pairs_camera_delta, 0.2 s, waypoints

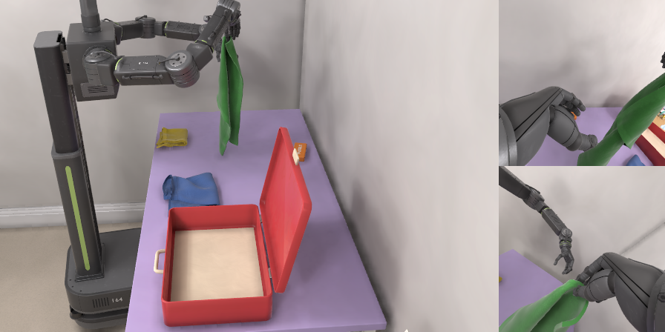R -82 -490 1971, 1 70 71, 3 -71 70, 0, tips 12 34 105, 19 45 106, 2 41 107, -11 38 102, -23 40 92. L -101 -458 2219, -3 82 -57, -100 -2 2, 44, tips 12 -11 104, 18 -68 105, 3 -67 106, -11 -68 102, -23 -70 92. Base. Camera 1097, 0 -86 -51

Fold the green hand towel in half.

R: position x=+0 y=+0 z=+0 grip=+1 thumb thumb_x=+5 thumb_y=+34 thumb_z=-19 index index_x=-3 index_y=-19 index_z=-9 middle middle_x=+3 middle_y=-12 middle_z=-7 ring ring_x=+0 ring_y=+0 ring_z=+0 little little_x=+0 little_y=+0 little_z=+0 | L: position x=+0 y=+0 z=+0 grip=+1 thumb thumb_x=+0 thumb_y=-1 thumb_z=+0 index index_x=+0 index_y=+0 index_z=+0 middle middle_x=+0 middle_y=+1 middle_z=+0 ring ring_x=+0 ring_y=+1 ring_z=+0 little little_x=+0 little_y=+0 little_z=+0 | base forward=+0 left=+0 turn_left=+0.0
